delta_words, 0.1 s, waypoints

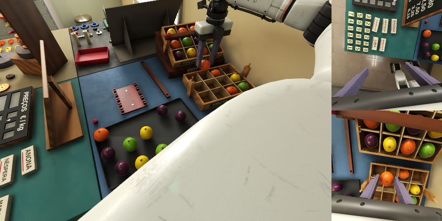R 169 396 572, -1 100 -1, 94 1 34, 50. L -381 235 -23, 0 100 0, 74 0 67, 128. Base. Head -42 52. Camera 515, 0 79 62, 100 0 0

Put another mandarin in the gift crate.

R right 20 down 30 away 10 tipaway 1 close 1 L down 1 B500500500 E501500
